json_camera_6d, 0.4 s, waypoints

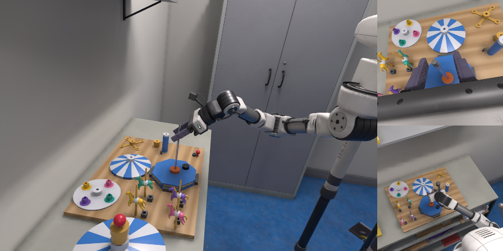R -46 34 874, -81 50 30, 8 -42 90, 46. Base. Camera 611, 12 -90 -42
{"arm": {"position": [-0.046, 0.034, 0.874], "rotation": [-0.580, -0.756, -0.302, 0.079, -0.421, 0.903], "gripper": 0.046}, "base": [0.000, 0.000, 0.000]}

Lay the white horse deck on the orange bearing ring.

{"arm": {"position": [-0.102, -0.073, 0.803], "rotation": [-0.546, -0.823, -0.156, 0.316, -0.375, 0.872], "gripper": 0.046}, "base": [0.000, 0.000, 0.000]}
